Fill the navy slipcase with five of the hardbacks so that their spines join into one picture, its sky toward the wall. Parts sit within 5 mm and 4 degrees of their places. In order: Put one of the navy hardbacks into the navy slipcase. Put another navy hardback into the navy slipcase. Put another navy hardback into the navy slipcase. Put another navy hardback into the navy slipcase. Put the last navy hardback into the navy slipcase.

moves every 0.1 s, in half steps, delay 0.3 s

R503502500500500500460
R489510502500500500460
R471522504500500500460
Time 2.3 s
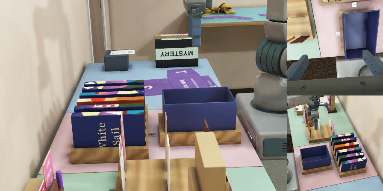C520 R536569537501600500501500600110e610501589

R446538506500500500476
R423554511
R412564513500498500500
R410570514500498503500
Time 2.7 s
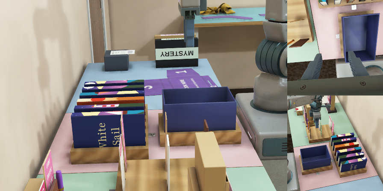C520 R531572538501600500501500600046e607501587

R412572513
R414572513
R417572513
R424570512
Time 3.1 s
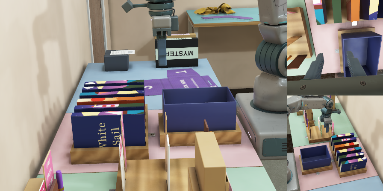C520 R512586541501600500500500600046e593503580

R440558511
R457542507
R477522505
R494508503
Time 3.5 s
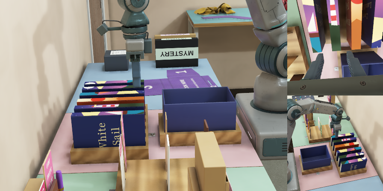C520 R495601543501600500500500600046e576508574

hold
hold
R503500500500498500500
hold
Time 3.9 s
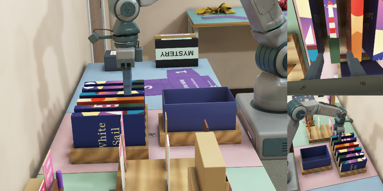C520 R490605544500600500500500600046e569511572

R500502500
R486506499
R469512499
R450524499
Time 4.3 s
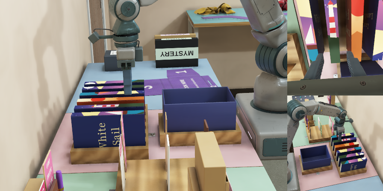C520 R490605544500600500499500600046e569511572

R443534497
R455540498
R472540499
R489532499
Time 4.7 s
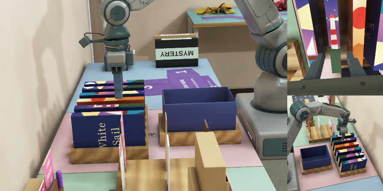C520 R482608544500600500499500600046e564515571

R497524500
R501512501
hold
hold
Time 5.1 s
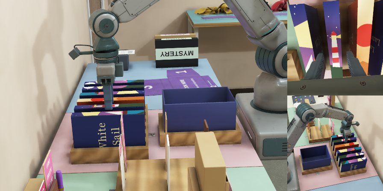C520 R476616543501600500499500600046e556520568

R503500500500500500460
R503502500500500500460
R503502500500500500460
R503502500500500500475
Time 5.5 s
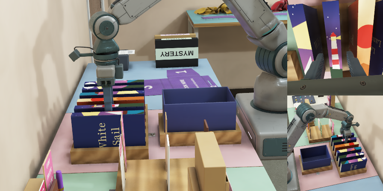C520 R476617544500600500499500600046e555521568

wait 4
R503482500
R503460500
R503426500
R506402500
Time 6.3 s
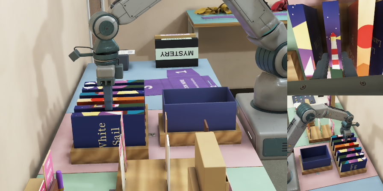C520 R476616544501600500500500600025e555521568

R508390500
R515392502
R535402506500500503500
R559416508
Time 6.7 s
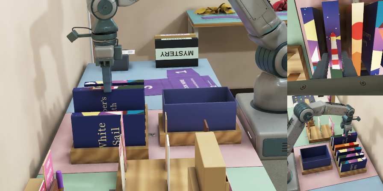C520 R476600544501600500499500600025e559518570

R583440511500500506500
R599464513
R608484515501500504500
R610496516500500503500
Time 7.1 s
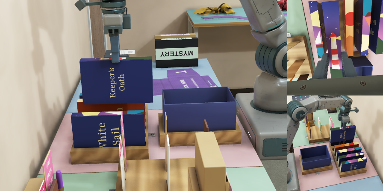C520 R485581545499600500499500600025e569511573

R610500513498500504500
R608500515498500504500
R610500516500500503500
R608500515500500503500
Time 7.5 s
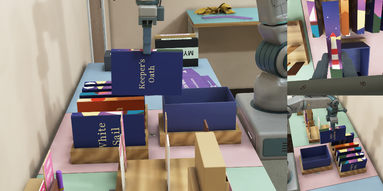C520 R507578548496600500499500600025e590503581

R604502513
R594506511
R570508509
R545506505
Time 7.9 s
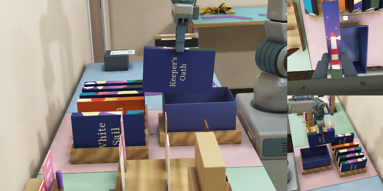C520 R529578551492600499499501600025e611501590

R523504501
hold
hold
R503498500
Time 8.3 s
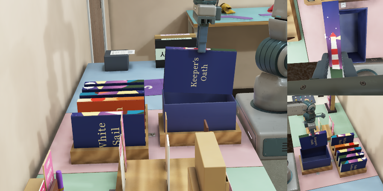C520 R542580553493600499499501600025e624502596

hold
hold
R504500499
R506500500
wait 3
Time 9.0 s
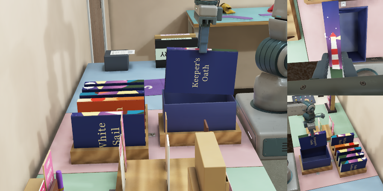C520 R543580553493600499499501600025e625502597

R503508497
R503518497501500501500
R504524499
R506524497
R509524498
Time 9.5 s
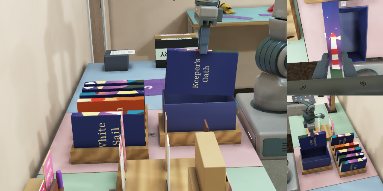C520 R543582553493600499499501600025e625502597

R507522496
R501532499499500496500
R496548498499500490500
R490570498499500487500
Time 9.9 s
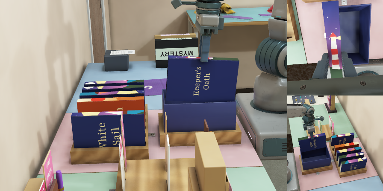C520 R544587552492600500499500600025e624502596

R492586497501500489500
R496592498
R501586499
R504560499
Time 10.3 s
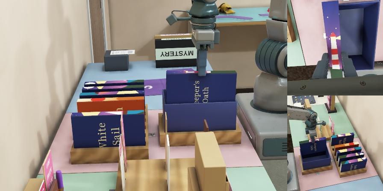C520 R542599552498600499499501600025e617501592

R504532499
R503512500
R503502500
hold
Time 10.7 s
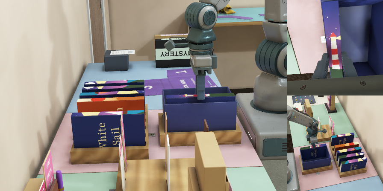C520 R541615552500600500500500600025e605501586

hold
R503502500500500500520
hold
hold
hold
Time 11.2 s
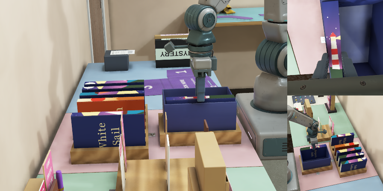C520 R541615552500600500500500600025e604501586

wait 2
R494482505
R481462515
R458450531
R436452545
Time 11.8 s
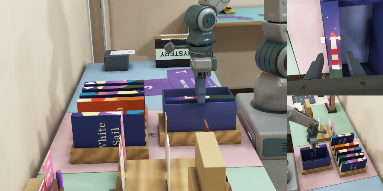C520 R541615552500600500500500600045e604501586

R420468554
R414486560
R411498560
R409502561
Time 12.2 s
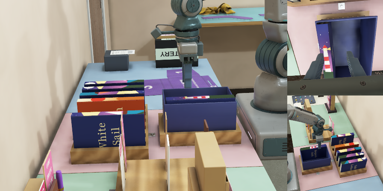C520 R530605559500600499500501600045e605501587

R411504563
R412504561
R418502559e411528486
R425502552
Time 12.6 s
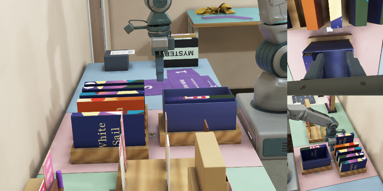C520 R510604572501600499500501600045e592503585

R445502537501500501500
R465502527
R484500512
hold
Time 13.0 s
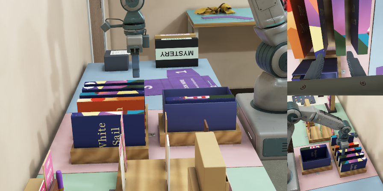C520 R493605583501600499500501600045e577507583

R503502500
hold
R500502500
R487504498
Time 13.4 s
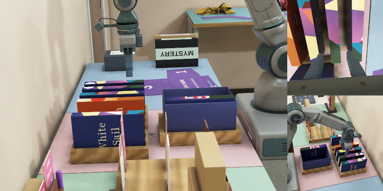C520 R489605586500600499500501600045e573509583

R472510499
R453522499
R445534499
R453540499
R470542500
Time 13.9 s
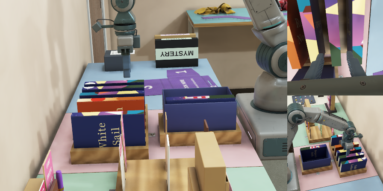C520 R486606586500600499500501600045e570510583

R487534501
R497524500
R503512500
hold
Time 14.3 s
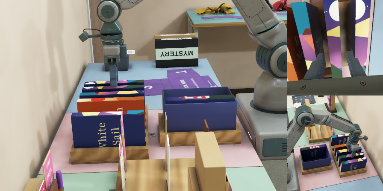C520 R476613585501600499500501600045e559516582

hold
R503500500501500501460
R503500500501500501460
R503500500500500500475
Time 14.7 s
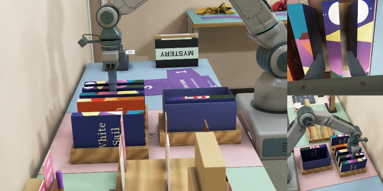C520 R476617586500600499500501600045e557517582

R503500500
hold
hold
R503480500
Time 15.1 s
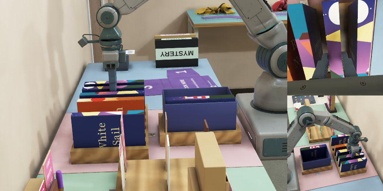C520 R476617586500600500500500600025e557517582

R503456500
R503424500
R504398499
R509386498
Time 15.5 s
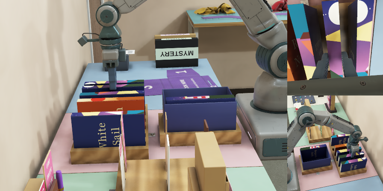C520 R476614585500600500500500600025e558517582

R517388495
R539402486500502503500
R565418476501502504500
R588444466501500504500
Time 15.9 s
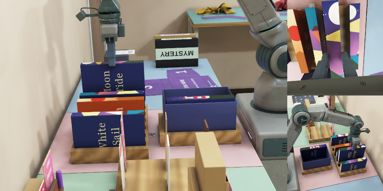C520 R477593585500600500500500600025e564513583

R599470461498498504500
R604490459498500504500
R607498459500500506500
R608500458
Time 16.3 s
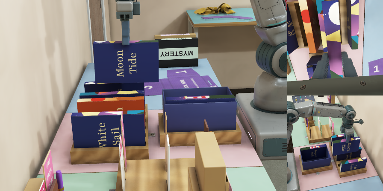C520 R491578580498600500500500600025e580506584

R608500458500500503500
R607500459500500503500
R607500459500500503500
R602502461
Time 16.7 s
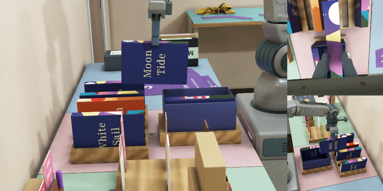C520 R513578571494600500500500600025e602501588

R594504463
R569506472
R546508482499498501500
R522504491
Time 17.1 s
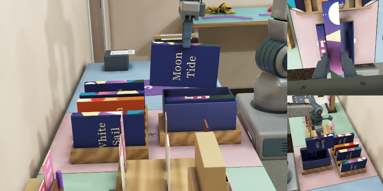C520 R535579563492600501500499600025e621502594

R510500496500500500500
hold
hold
R503510500
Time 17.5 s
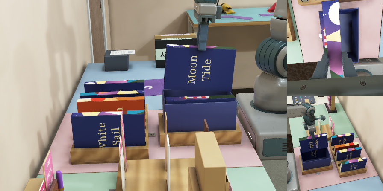C520 R543580560492600500499500600025e628503598

R503522497
R504528496
R506526497
R507522499
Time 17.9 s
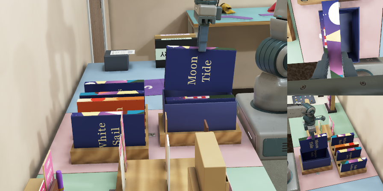C520 R543582559492600500500500600025e628503597

R506520497
R502532496499500496500
R494550497500500492500
R490570498501500489500
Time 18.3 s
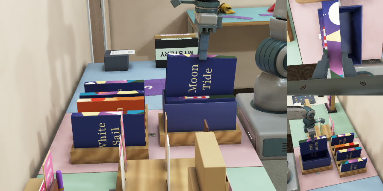C520 R543587559492600500500500600025e627503597

R490582498499500490500
R496582498
R501572499500500497500
R504550499
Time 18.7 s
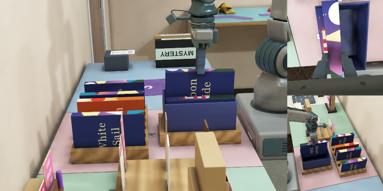C520 R542599558498600500500500600025e619502593

R504530499500500500500
R504512499
hold
hold
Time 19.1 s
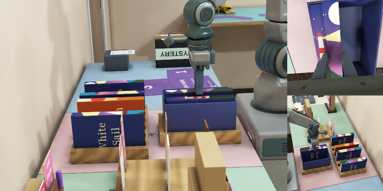C520 R541613558500600500500500600025e608501588

R501502499500500500520
hold
hold
hold
